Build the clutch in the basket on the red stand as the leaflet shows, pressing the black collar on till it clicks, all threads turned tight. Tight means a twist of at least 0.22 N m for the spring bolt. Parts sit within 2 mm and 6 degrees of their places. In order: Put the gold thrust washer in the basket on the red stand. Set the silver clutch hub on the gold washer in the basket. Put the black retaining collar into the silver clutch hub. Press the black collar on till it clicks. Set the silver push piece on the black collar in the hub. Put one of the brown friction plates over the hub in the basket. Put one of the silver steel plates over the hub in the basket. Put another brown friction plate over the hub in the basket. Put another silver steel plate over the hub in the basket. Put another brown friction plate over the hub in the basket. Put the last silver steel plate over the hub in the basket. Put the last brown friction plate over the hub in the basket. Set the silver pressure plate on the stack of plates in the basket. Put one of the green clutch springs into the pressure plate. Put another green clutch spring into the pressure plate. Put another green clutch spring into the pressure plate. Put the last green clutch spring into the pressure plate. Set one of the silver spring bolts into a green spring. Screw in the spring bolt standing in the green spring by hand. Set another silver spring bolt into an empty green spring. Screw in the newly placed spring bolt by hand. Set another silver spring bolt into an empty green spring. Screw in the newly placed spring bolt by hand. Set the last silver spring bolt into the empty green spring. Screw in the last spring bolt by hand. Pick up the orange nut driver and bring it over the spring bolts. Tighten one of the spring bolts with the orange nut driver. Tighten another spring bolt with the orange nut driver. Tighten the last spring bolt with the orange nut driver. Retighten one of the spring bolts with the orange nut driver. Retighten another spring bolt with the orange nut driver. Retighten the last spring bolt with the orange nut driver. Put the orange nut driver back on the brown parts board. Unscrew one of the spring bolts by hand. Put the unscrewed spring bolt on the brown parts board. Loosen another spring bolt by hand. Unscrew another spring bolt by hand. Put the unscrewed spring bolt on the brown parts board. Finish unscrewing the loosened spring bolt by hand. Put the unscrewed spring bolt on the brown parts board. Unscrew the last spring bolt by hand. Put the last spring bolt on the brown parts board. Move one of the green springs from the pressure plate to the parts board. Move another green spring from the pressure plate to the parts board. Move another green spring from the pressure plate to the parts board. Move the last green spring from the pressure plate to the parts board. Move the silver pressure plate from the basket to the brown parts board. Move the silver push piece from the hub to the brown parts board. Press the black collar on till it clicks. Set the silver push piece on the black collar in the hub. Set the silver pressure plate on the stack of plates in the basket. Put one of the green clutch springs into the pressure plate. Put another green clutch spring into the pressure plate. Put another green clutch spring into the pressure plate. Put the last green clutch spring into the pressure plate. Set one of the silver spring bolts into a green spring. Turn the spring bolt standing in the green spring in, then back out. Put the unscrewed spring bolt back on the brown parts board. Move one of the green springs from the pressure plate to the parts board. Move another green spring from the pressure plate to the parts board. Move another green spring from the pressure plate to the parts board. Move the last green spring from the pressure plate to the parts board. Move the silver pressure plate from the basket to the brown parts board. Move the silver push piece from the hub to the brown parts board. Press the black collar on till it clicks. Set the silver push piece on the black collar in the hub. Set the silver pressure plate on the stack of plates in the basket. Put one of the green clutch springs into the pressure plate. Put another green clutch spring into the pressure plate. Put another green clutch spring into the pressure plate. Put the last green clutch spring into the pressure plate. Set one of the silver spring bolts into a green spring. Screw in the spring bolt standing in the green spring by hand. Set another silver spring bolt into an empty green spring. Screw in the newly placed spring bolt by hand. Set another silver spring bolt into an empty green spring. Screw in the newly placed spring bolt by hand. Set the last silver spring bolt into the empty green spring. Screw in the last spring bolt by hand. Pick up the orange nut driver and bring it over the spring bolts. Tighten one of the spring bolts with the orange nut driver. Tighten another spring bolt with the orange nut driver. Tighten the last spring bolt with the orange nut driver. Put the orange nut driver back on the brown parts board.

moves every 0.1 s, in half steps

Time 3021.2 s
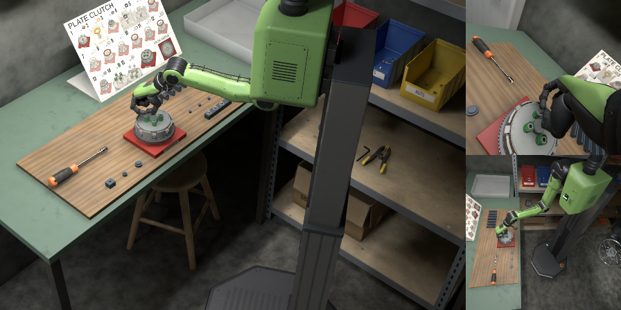C543 R445832657500600500408500539000t510539606i525552607m507544570r490541561e539789635

Rt501495501i500506501
Rt507497500i495505500
Rt509497500i492504500
Rt508499500i494501500
Rt504502499i497497499
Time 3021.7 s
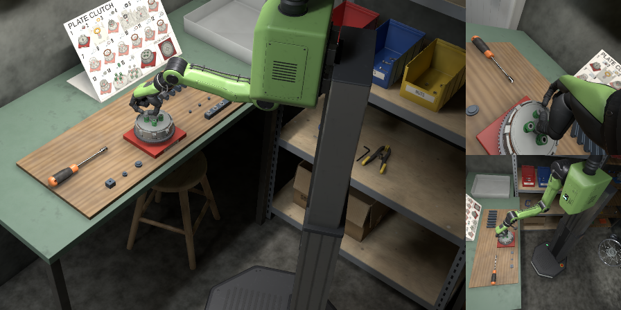C543 R445832657500600500408500539005t517532606i519560608m507544570r490541561e539789635

Rt501506498i500492498
Rt500508497i501490497
Rt499507498
Rt499504499
Rt498502500i501497499
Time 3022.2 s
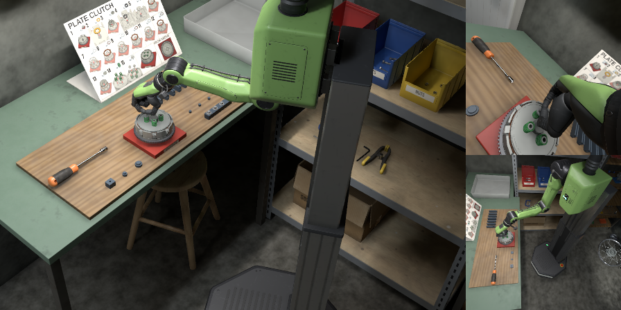C543 R445832657500600500408500539000t518539605i519551606m507544570r490541561e539789635

Rt498503499
Rt498503499i502497499
Rt498503499
Rt498504499i501496499
Rt498504499
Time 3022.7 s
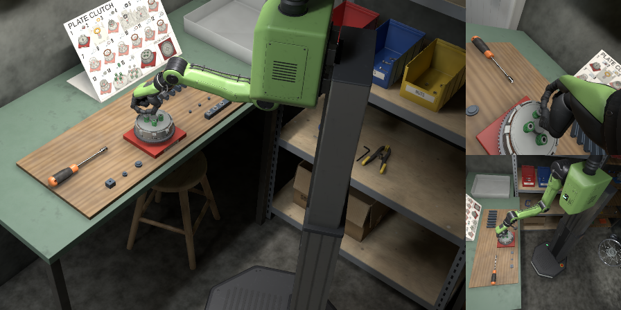C543 R445832657500600500408500539000t515540605i522550607m507544570r490541561e539789635

Ri500496498
Rt496496501i503503501
Rt494494501i504506501
Ri504507502
Rt499495501i502506501
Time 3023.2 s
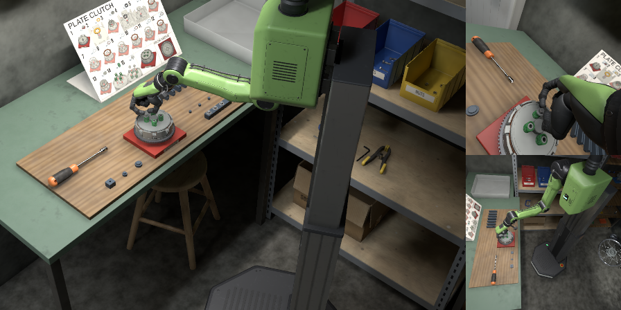C543 R445832657500600500408500539000t508536606i526554607m507544570r490541561e539789635

Rt505496500i497505500
Rt509497500i493504500
Rt509498500i492503500
Rt505501500i495499500
Rt502504499i498494499
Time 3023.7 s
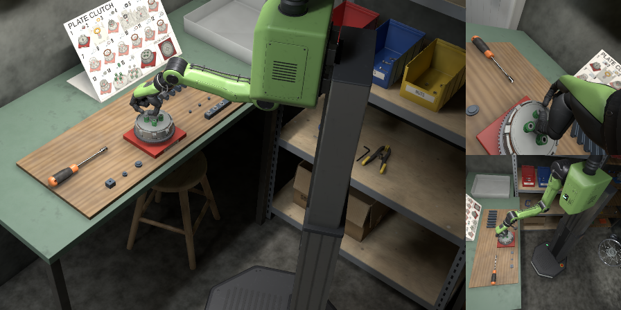C543 R445832657500600500408500539004t518533606i519560608m507544570r490541561e539789635

Rt501508498i501490498
Rt499507498i501491497
Ri501493497
Ri501496498
Rt498502499
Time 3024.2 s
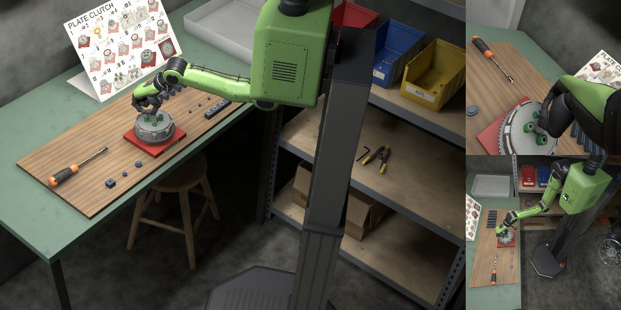C543 R445832657500600500408500539000t517539605i520551606m507544570r490541561e539789635

Rt498503499i502497499
hold
Rt498504499i501497499
Rt498504499i500496499
hold
Rt496497501i503502501
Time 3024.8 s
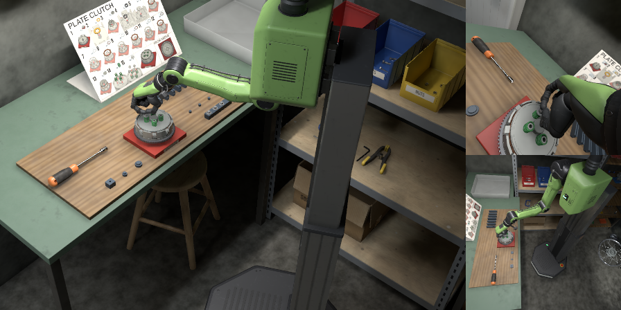C543 R445832657500600500408500539000t514541605i522550607m507544570r490541561e539789635

Rt495495501i505505501
Rt494494501i505506501
Rt497495501i503505501
Rt503496501i499505501
Rt508497500i494505500
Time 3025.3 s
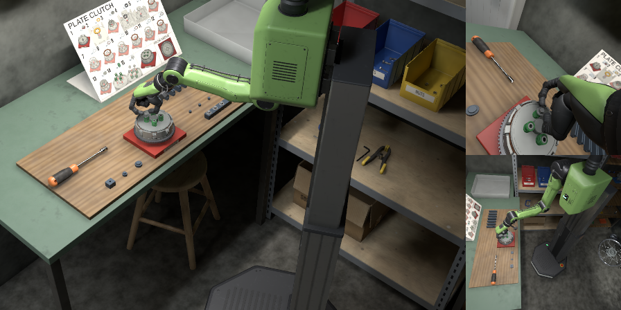C543 R445832657500600500408500539001t509534606i527557608m507544570r490541561e539789635

Rt510498500i492504500
Rt507500500i494500500
Rt503503499i497496499
Rt501506498i500491498
Rt500508497i501490497
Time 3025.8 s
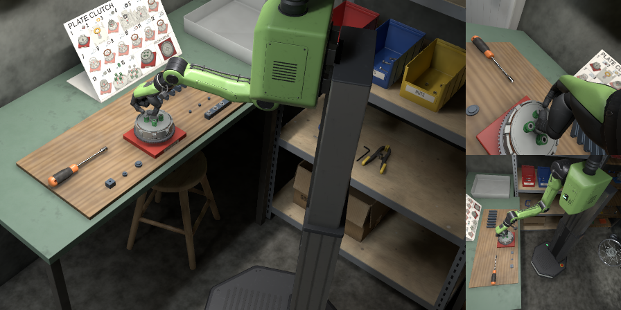C543 R445832657500600500408500539000t519535606i519556607m507544570r490541561e539789635

Rt499506498
Rt498504499
Ri501497499
Rt498503499
Rt498503499i502497499
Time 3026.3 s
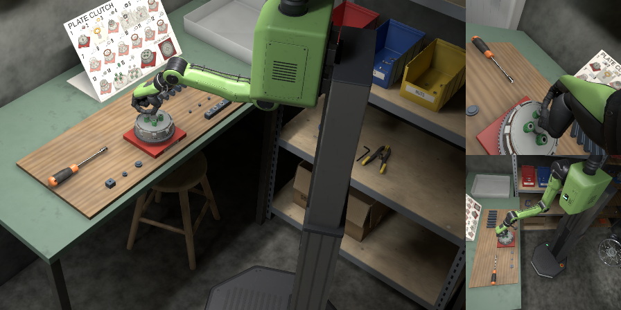C543 R445832657500600500408500539000t516540605i520551606m507544570r490541561e539789635

Rt498504499
Rt498504499i501497499
Rt498504499i500496498
hold
Rt496496501i504503501
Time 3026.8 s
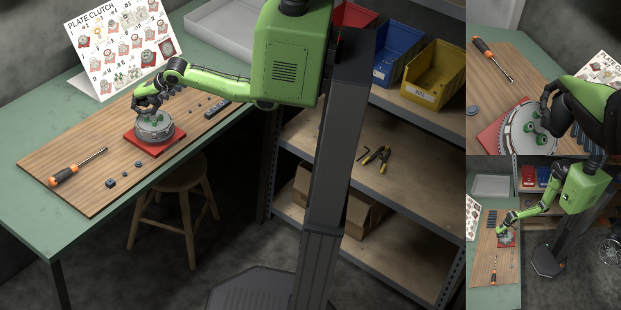C543 R445832657500600500408500539000t513541605i523549606m507544570r490541561e539789635

Rt494493502i505507502
hold
Rt500495501i501506501
Rt506497500i496505500
Rt509497500i492504500
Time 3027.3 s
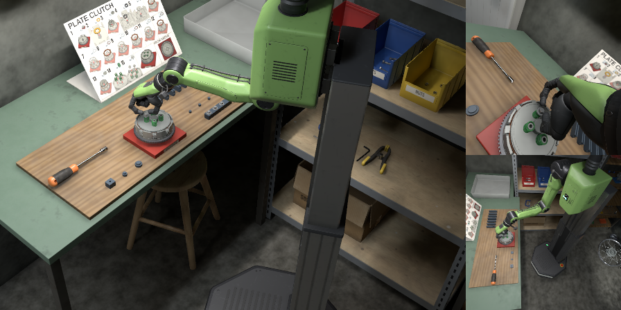C543 R445832657500600500408500539003t512534606i524559608m507544570r490541561e539789635

Rt508498500
Rt505501499i496498499
Rt502505498i499493498
Rt501508498i501490498
Rt499507498i501491498
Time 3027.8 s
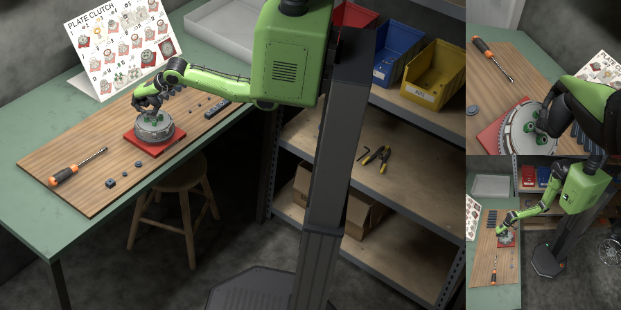C543 R445832657500600500408500539000t519538605i520552606m507544570r490541561e539789635

hold
Rt498503499
Rt498503499i501498499
Rt498503499i502497499
Rt498504499
Rt498504499
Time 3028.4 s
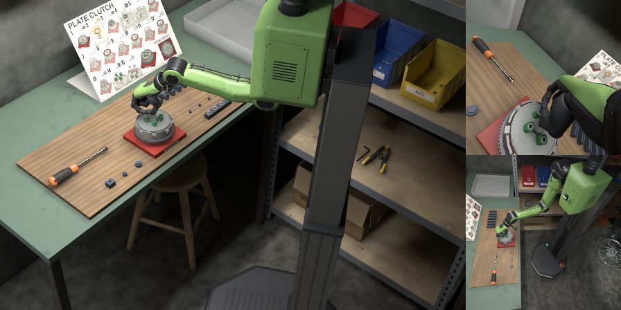C543 R445832657500600500408500539000t516540605i522550606m507544570r490541561e539789635

Rt498504499i500496499
hold
Rt496497501i503502501
Rt495495501i505505501
Rt495494501i505507501
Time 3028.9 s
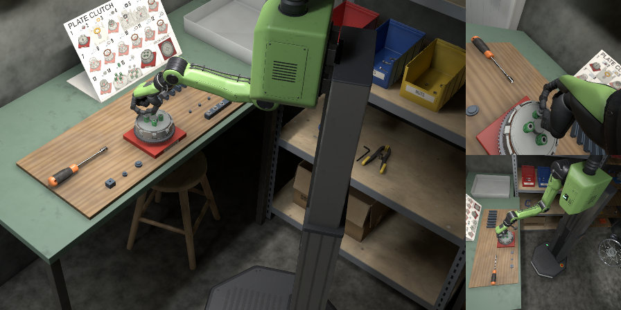C543 R445832657500600500408500539000t511539605i524551607m507544570r490541561e539789635

Rt498495501i502506501
Rt503496500i497505500
Rt508497500i493504500
Rt509497500i492503500
Rt506500500i495500500
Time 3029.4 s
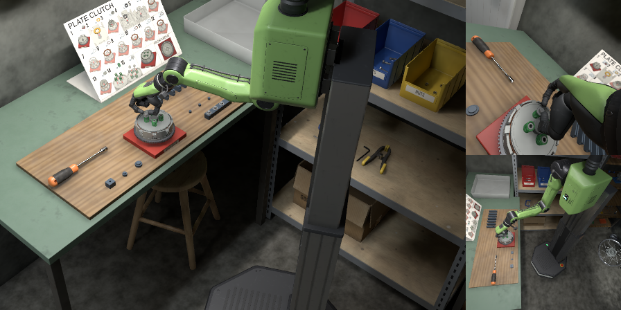C543 R445832657500600500408500539004t516533606i520559608m507544570r490541561e539789635

Rt503503499i498495499
Rt501507498i501491498
Rt501508498i502491498
Rt499507498
hold
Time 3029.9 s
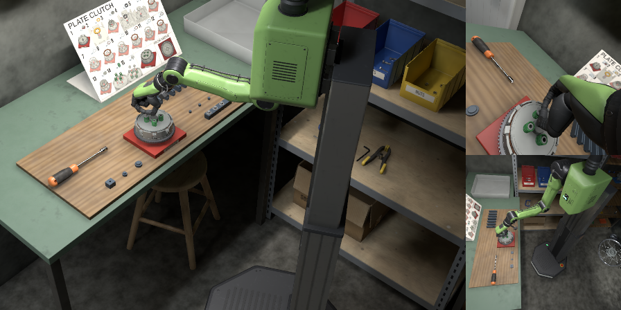C543 R445832657500600500408500539000t519539605i520551606m507544570r490541561e539789635

Rt498503499
Rt498503499i501497498
Rt497503499
Rt497503499i501496498
Rt498504499
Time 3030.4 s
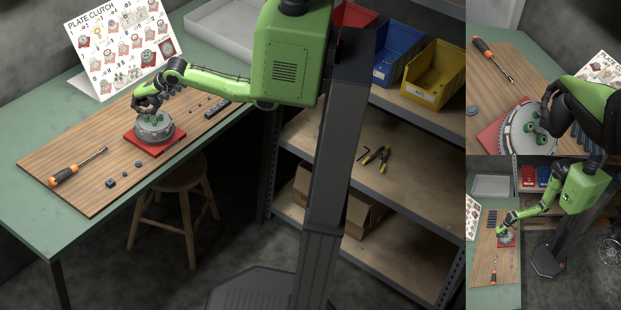C543 R445832657500600500408500539000t514541605i522550606m507544570r490541561e539789635

Rt499504499
Ri500497499
Rt495495502i504504502
Rt494493502i506506502
Ri504507502
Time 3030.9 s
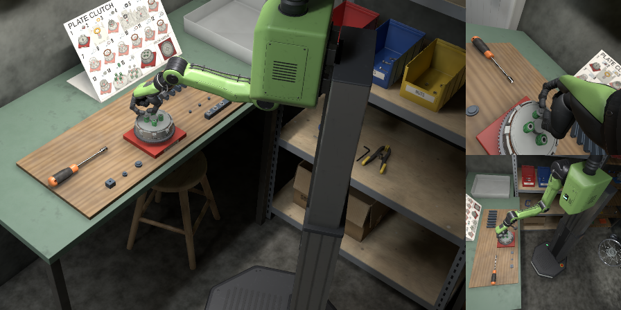C543 R445832657500600500408500539000t509537606i526554608m507544570r490541561e539789635

Rt501494501i500506501
Rt506496500i494505500
Rt510497500i492503500
hold
Rt504502499i497497499
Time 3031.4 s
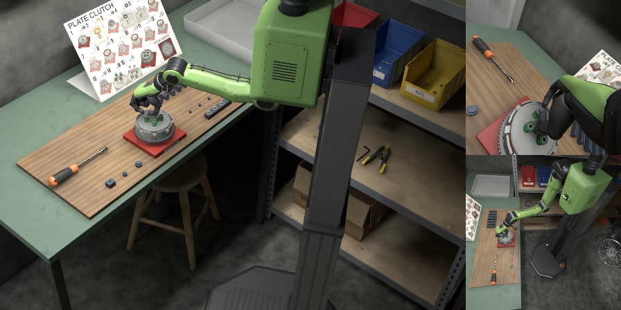C543 R445832657500600500408500539005t518532607i519559608m507544570r490541561e539789635

Rt501506498i500492498
Rt501509497i501490497
Rt499507498
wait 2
Rt499502499
Ri501497499
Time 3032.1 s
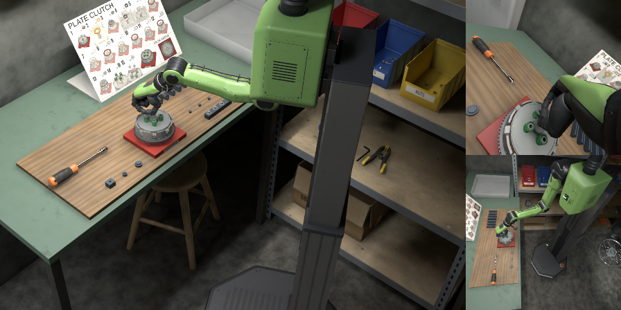C543 R445832657500600500408500539000t517540605i519551606m507544570r490541561e539789635

hold
Rt499502499
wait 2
Rt500501499i500499499
Rt500497501i501504501
Rt499494501i501508501
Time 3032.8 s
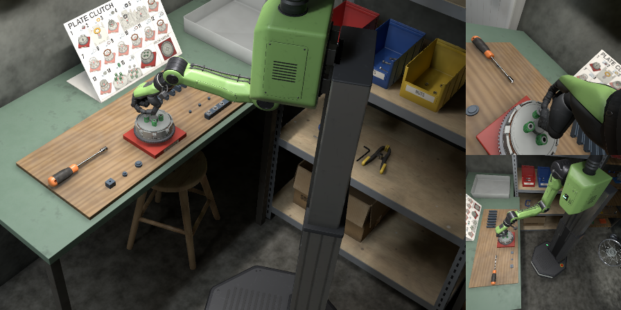C543 R445832657500600500408500539000t517538605i521553607m507544570r490541561e539789635

Rt498493501i501508501
Rt499495501
Rt501497501i499502501
Ri498501501
Rt501500500i500501500
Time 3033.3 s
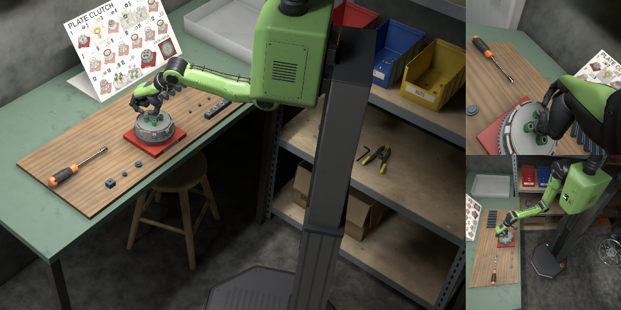C543 R445832657500600500408500539005t517532606i520560608m507544570r490541561e539789635

Ri500501500m500500501r500500501
Rt501500500i499502500m500499504r500499504
Rt501499500i498502500r500499504
Rt501500500i498501500
Ri499500500
Rr500500501
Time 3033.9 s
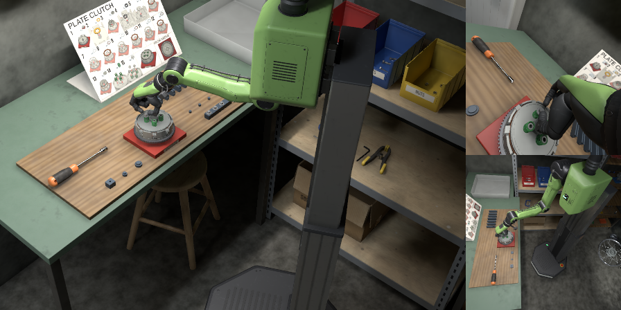C543 R445832657500600500408500539005t518532606i518562608m507543574r490540566e539789635

hold
hold
hold
R500504498
R500506498
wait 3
Rt500505500i500495500
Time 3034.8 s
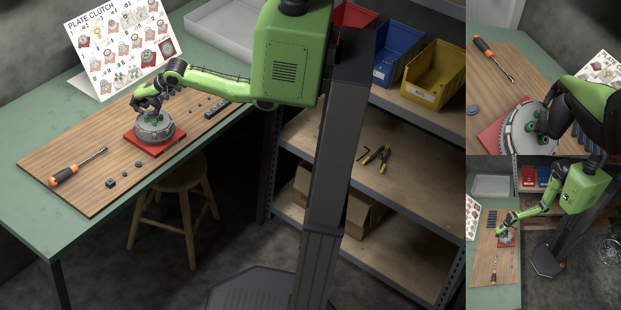C543 R445833657500600500408500539005t518532606i518562608m507543574r490540566e540789634

hold
Ri501495500
Rt500497500i501495500
Rt500499499i500498499
Rt500502498i500497498m500500499r500500498
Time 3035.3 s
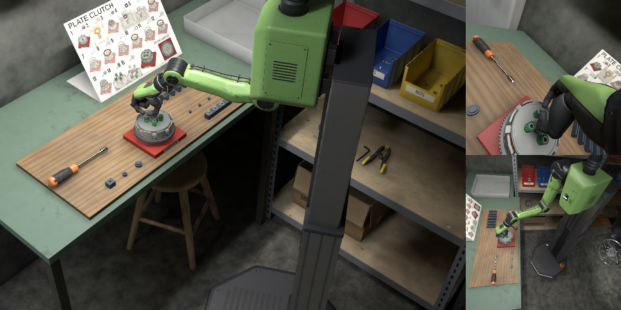C543 R445833657500600500408500539001t517533606i519556608m507543574r490540566e539789634

Rm500500497r500500497
Rt500502499
R500500500m500500497r500500497
Rm500500497r500500497
Rr500501498
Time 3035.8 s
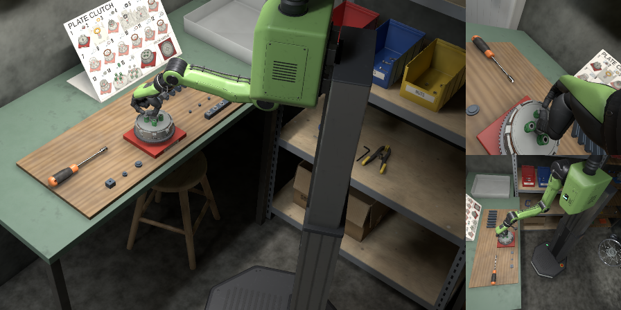C543 R445833657500600500408500539000t517534606i519556608m507543570r490540562e539789634

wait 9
Rt501503498m500500501r500500501
Rt500498500i500504500m500500503r500500502
Ri500505500r500500503
Rt501498500m500500503r500500503
Rm500500502
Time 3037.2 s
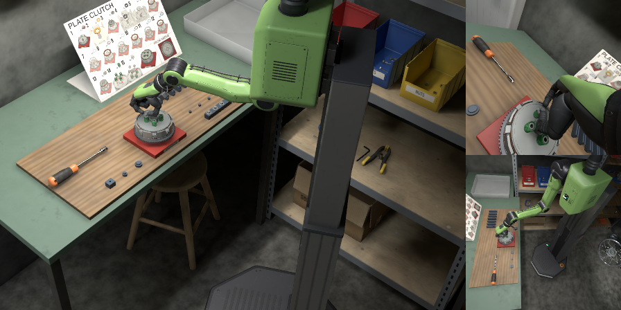C543 R445833657500600500408500539004t518533606i519560608m507543571r490541564e539789634

Rm500500502r500500502
Ri500499500m500501502
Rt500502499i500496499r500500502
Rt500506498i501492498m500500502
Rt500508498i501490498
Rt499507498i501492498
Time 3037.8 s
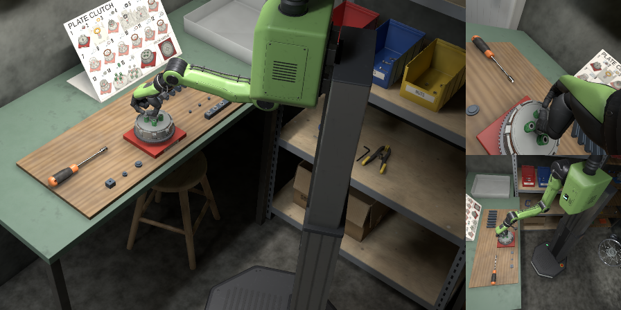C543 R445833657500600500408500539000t518534606i519556608m507543575r490541567e539789634

hold
Rt499508497r500500501
Rt498508497i502493496
Rt497508496m500501501
Ri503492496
Rt498509496
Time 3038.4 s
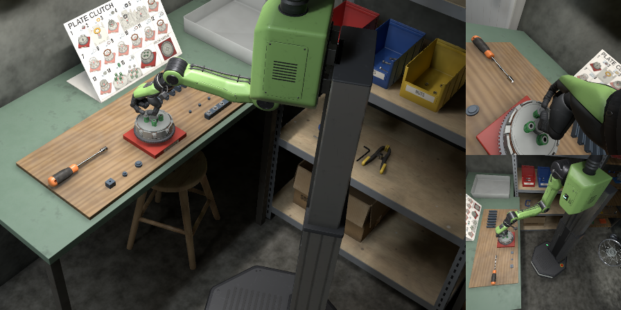C543 R445833657500600500408500539000t515535606i521556608m507544576r490541568e539789634

hold
Rt499509497i499492496
Rt496501500i502499500
Rt495499500i504502500
Rt496498499i503503500
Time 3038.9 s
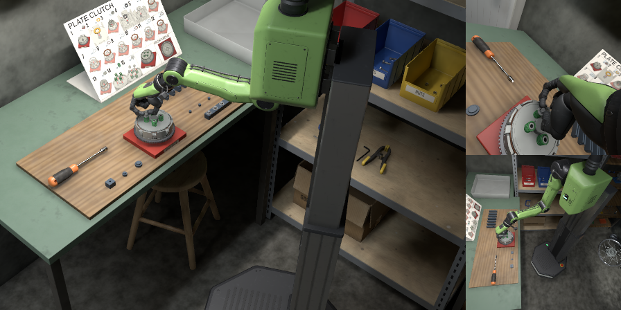C543 R445833657500600500408500539000t510537606i526554608m507544576r490541568e539789634

Rt500497500i501504500
Rt505497500i496505500
Rt509497500i492504500
Rt509498500i492503500
Rt505501499i495499499
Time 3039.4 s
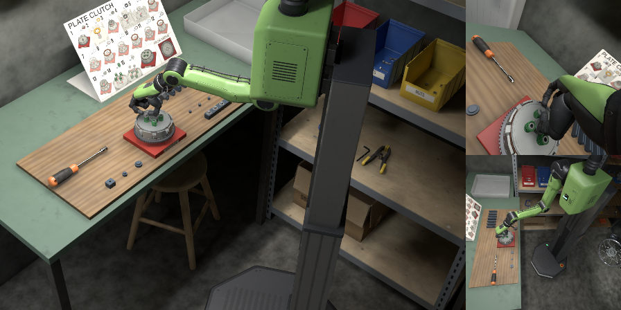C543 R445833657500600500408500539005t516532606i520560608m507544576r490541568e539789634

Rt502504498i499494498
Rt501508498i501490498
Rt499507498i501491497
Rt499507498
Rt499507497
Rt498507497i502493497
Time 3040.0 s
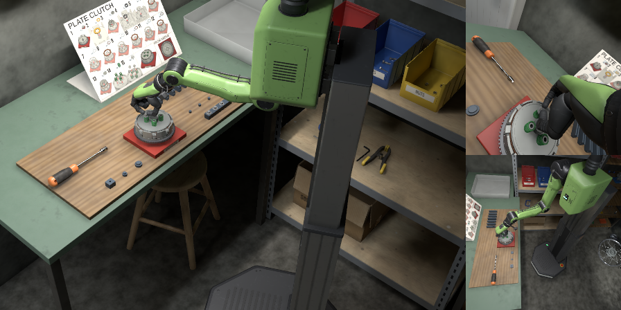C543 R445833657500600500408500539000t518535606i519556608m507544576r490541568e539789634

Rt498508497
Rt498508497i503492497
Rt498509496
Ri501492496
hold
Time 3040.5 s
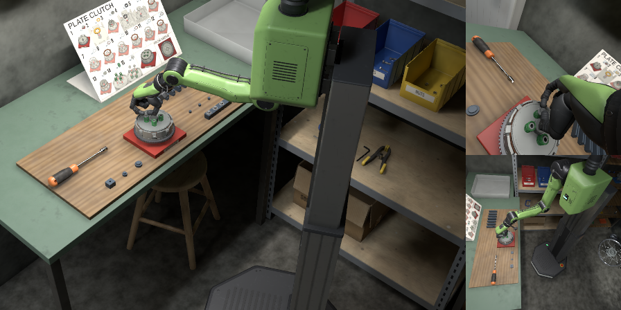C543 R445833656500600500408500539000t514536606i523555609m507544576r490541568e539789634

Rt497502499i502498499
Rt495500499i504501499
Rt494499500i504503500
Rt498498500i502504500
Rt503497500i498504500
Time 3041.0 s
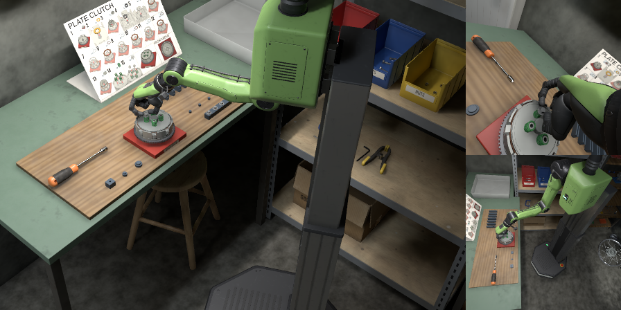C543 R445833657500600500408500539000t508536606i528557608m507544576r490541568e539789634

Rt508497500i493504500
Rt509497500i491503500
Rt507499500i494500500
Rt503503499i497496499
Rt501507498i500492498
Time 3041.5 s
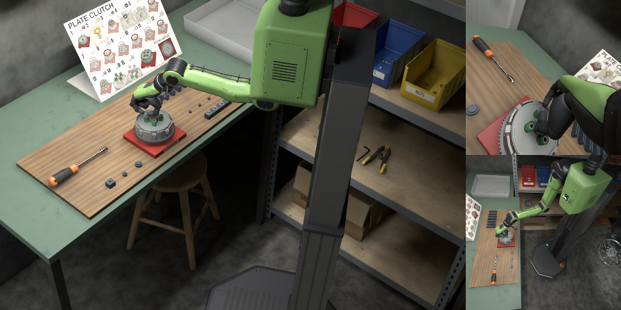C543 R445833657500600500408500539003t518533606i519559608m507544576r490541568e539789634

Rt500508497i501491497
Rt499507498
Ri502493497
Rt498507497
Rt498507497
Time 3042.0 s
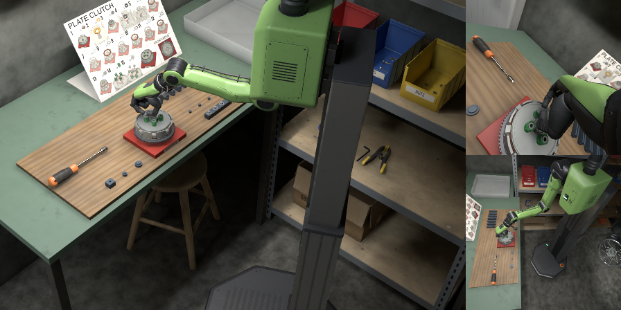C543 R445833657500600500408500539000t517535606i520556608m507544576r490541568e539789634

Rt498508496i502492496
Rt498508496
Rt498509496
Ri499492497
Rt499509497
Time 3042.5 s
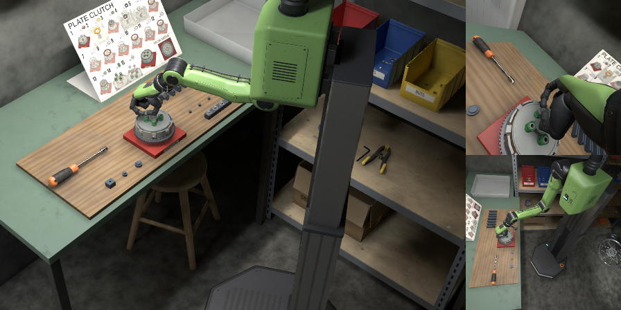C543 R445833656500600500408500539000t514536606i524555608m507544576r490541568e539789634

Rt496501500i503499500
Rt494499499i504502499
Ri504503499
Rt501497500i500505500
Rt506497500i495505500
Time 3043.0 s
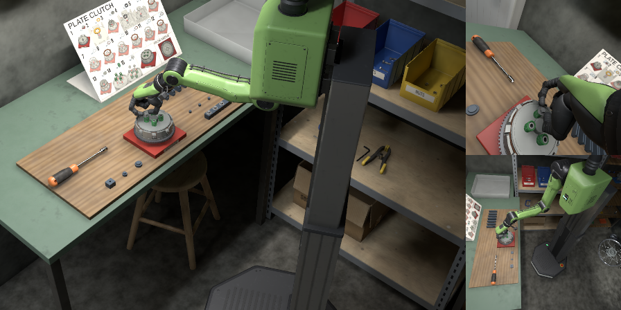C543 R445833657500600500408500539000t508535606i528557608m507544576r490541568e539789634

Rt509497500i491504500
Rt508498500i492501500
Rt505501499i496498499
Rt502505498i500493498
Rt501508498i502491498
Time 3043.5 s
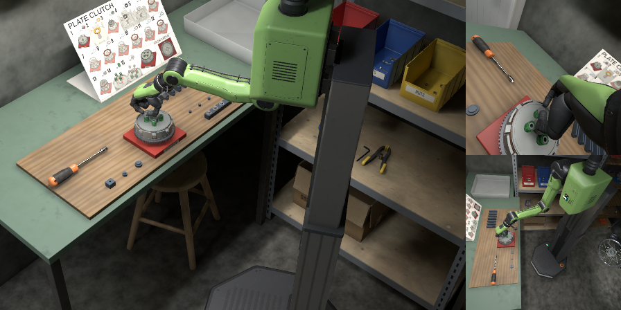C543 R445833657500600500408500539002t518534605i519558607m507544576r490541568e539789634

Rt499507498i501492498
hold
Rt498507497i501493497
Rt498507497
Rt498508496i503492496
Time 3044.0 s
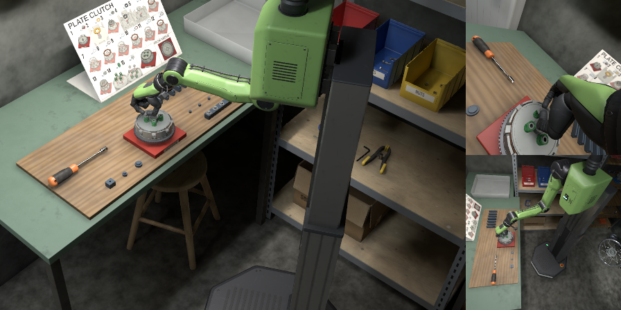C543 R445833657500600500408500539000t517535606i519556608m507544576r490541568e539789634

Rt498508496
Rt498509496
Rt498509497i500492496
hold
Rt496501500i502498500
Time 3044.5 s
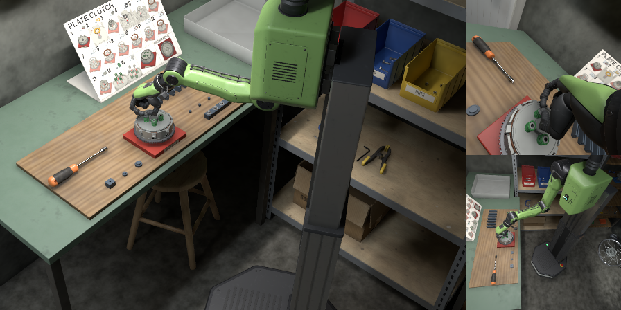C543 R445833656500600500408500539000t513536606i524554608m507544576r490541568e539789634

Rt495499500i503501500
Rt495498499i503503500
Rt499498499i502504500
Rt504497500i497505500
Rt508497500i492504500
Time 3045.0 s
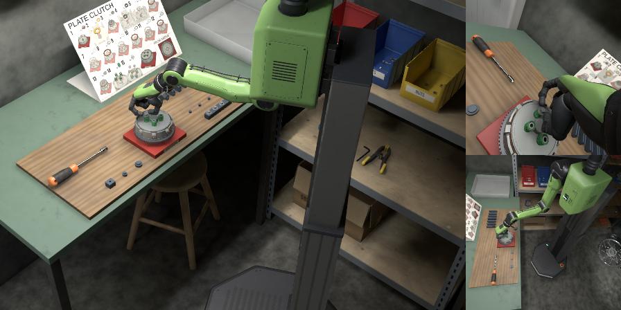C543 R445833657500600500408500539001t510535606i527558608m507544576r490541568e539789634

Rt509497500i491503500
Rt506500499i494500499
Rt503504499i499495499
Rt501507498i501491498
Rt500508498i501491498
